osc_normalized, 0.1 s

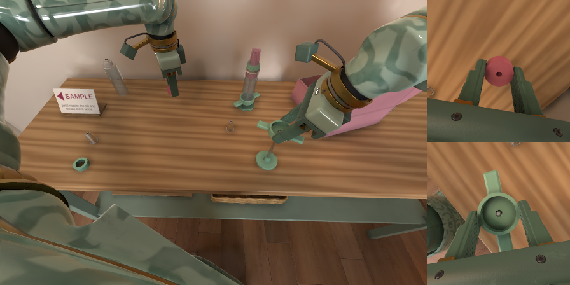R 468 23 139, 0 42 -91, 100 0 0, 49. L 504 350 101, 0 1 -100, 65 76 1, 32. Base. Head 29 54. Camera 177 35 436, 51 28 -81, 48 -88 0

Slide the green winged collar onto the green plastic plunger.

[0.000, 0.000, -0.012, 0.000, 0.000, 0.000, 0.29, 0.000, 0.000, 0.000, 0.000, 0.000, 0.000, 0.60, 0.000, 0.000, 0.000, 0.000, 0.000]
